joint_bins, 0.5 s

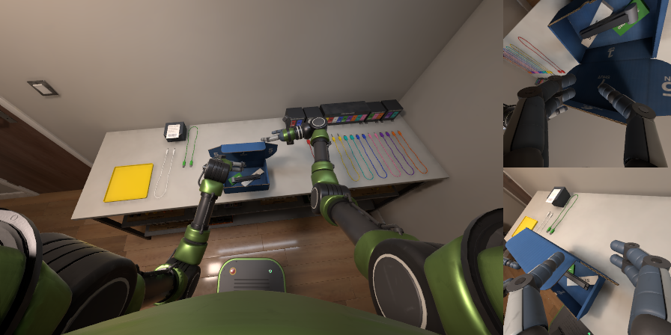R joints 7 33 58 75 -102 40, 709 -90 1054, 42 67 -61, 64 -70 -32, 68, tips 0 -43 145, 12 42 146, -12 42 147. L joints -17 -3 115 -22 -74 -82, 562 70 1031, 50 -49 -72, 46 85 -25, 33, tips 0 26 145, 12 -25 146, -12 -25 146. Torso joints 747. Base. Head 0 58. Camera 103 0 1739, 53 0 -85, 0 -100 0

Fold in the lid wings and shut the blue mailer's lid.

128 128 128 128 128 128 136 128 128 128 128 128 128 128 128 128 149 123 139 163 117 169 68 128 128 128 128 128 128 128 128 128 128 128 128 128 128 128
